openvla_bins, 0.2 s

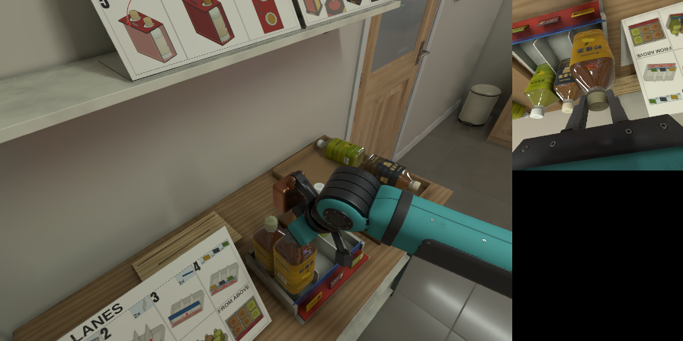R 91 145 628, -26 44 86, -76 45 -46, 33. Camera 769, -7 -77 -63

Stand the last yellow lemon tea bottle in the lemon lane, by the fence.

130 141 139 128 128 128 58
